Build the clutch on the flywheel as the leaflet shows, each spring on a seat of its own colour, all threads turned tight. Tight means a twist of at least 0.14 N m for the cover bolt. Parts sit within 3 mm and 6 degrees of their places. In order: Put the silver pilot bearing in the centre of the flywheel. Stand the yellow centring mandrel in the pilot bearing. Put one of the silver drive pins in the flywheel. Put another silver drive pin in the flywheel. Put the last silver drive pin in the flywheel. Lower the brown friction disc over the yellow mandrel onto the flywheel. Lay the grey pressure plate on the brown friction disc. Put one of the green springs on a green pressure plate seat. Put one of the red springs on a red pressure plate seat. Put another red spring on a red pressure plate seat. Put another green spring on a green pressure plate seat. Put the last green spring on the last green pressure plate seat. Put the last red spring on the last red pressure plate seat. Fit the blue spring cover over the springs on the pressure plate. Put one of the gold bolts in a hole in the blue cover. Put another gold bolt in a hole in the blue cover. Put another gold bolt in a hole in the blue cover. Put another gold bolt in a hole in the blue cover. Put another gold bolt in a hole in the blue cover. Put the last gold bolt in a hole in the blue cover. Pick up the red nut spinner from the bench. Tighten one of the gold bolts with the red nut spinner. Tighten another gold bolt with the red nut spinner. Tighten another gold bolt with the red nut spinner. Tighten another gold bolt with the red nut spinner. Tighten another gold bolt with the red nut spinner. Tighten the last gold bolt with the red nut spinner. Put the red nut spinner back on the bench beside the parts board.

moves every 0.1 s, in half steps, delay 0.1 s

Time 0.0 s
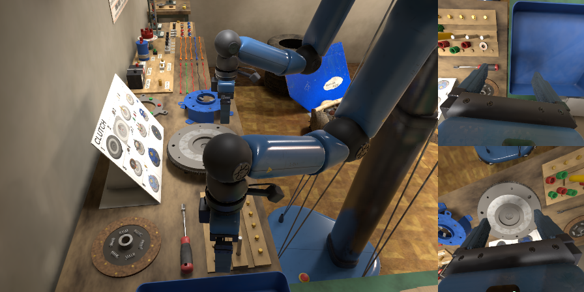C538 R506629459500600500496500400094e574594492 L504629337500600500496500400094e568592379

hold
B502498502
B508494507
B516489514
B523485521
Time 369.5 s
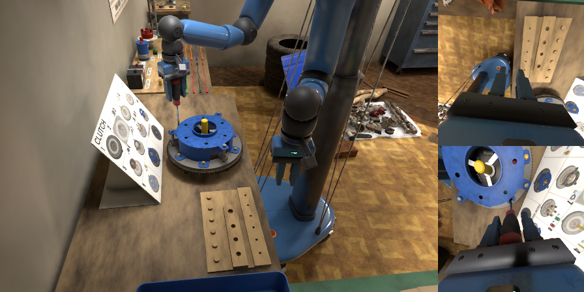C538 R463626480500600500426500432043e523584530 L544635388499600498400499504024e574599460

R500498500502384499500
R500498500500382500500
R500500500500382500500
R501500502500384500500
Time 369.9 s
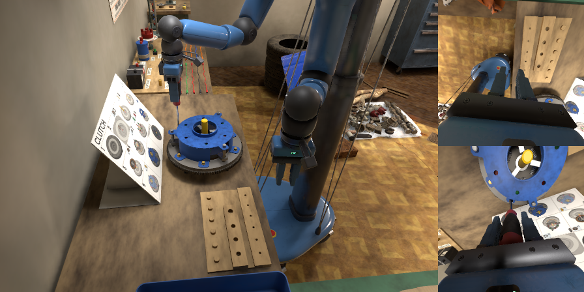C538 R463626480500600500507500400043e522584530 L544635388499600498400499504024e574599460

R500498500500384500500
R500500500500384500500
R500500500500382500500
R500500500500382500500
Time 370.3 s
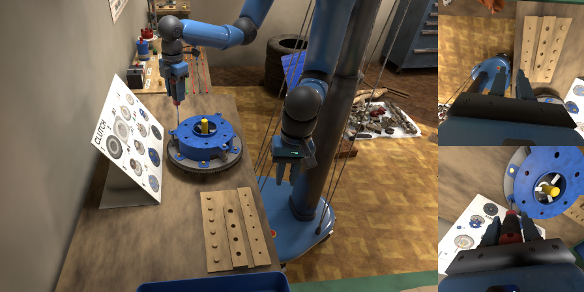C538 R463626480500600500581500442043e522584530 L544635388499600498400499504024e574599460

R500500500500384500500
R500500500500384500500
R500498500501382502500
R501498502501382502500
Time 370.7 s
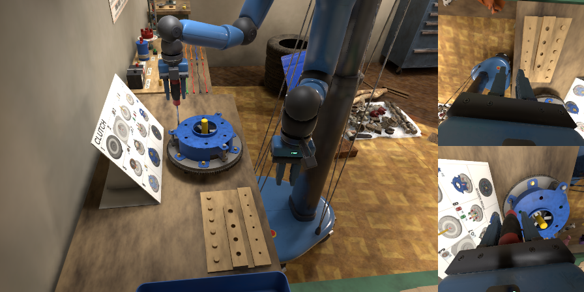C538 R463626480500600500599500516043e522584530 L544635388499600498400499504024e574599460

R503500501500384500500
R500500500502384499500
R500500500502384499500
R500498500500384500500
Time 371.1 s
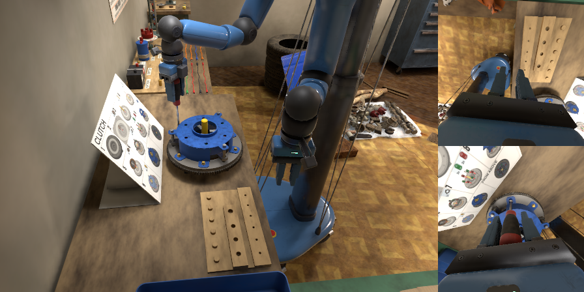C538 R463626480500600500539500592043e522584530 L544635388499600498400499504024e574599460

R500500500500382500500
R500500500500390500460
R502498499500432500460
R500498500500476500460
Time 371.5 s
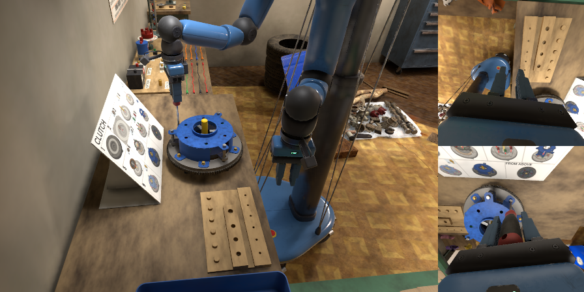C538 R463626480500600500460500592043e522584530 L544635388499600498400499504024e574599460

hold
R500500500500502500462
hold
hold
